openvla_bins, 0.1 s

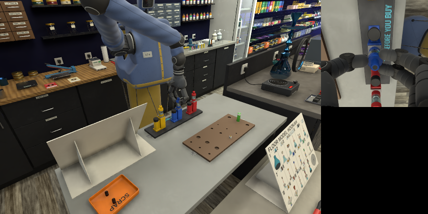R 111 -31 1094, 5 88 48, -55 -38 74, 17, tips 0 -22 158, 15 17 159, -15 17 159. Base. Camera 640, -5 -88 -48

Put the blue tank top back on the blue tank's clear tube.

128 128 128 131 161 145 3 128 128 128 128 128 128 128 128 128 128 128 128
